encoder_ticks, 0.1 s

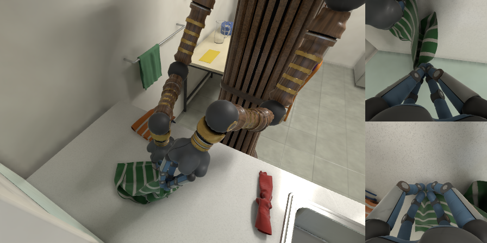R joints 18 24 -48 87 18 -103 28, 650 -73 929, 1 0 -100, 100 5 1, 13, tips 0 -17 179, 15 -1 180, 0 16 180, -17 0 179. L joints -6 21 -6 107 9 -93 -26, 769 66 1133, 51 -24 -83, -60 59 -54, 3, tips 0 8 183, 9 -1 183, -1 -14 183, -8 -2 183. Torso joints 577. Camera 936 250 1701, -53 -40 -75, -61 79 0
2252,2320,1507,3042,2247,877,2368,13,0,-17,179,15,-1,180,0,16,180,-17,0,179,1974,2285,1983,3262,2153,985,1753,3,0,8,183,9,-1,183,-1,-14,183,-8,-2,183,577

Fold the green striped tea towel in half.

2252,2319,1507,3041,2248,878,2368,0,0,-12,179,8,0,179,0,9,179,-13,0,179,1974,2285,1983,3261,2153,985,1753,0,0,-15,170,-23,0,165,0,18,163,23,0,165,577
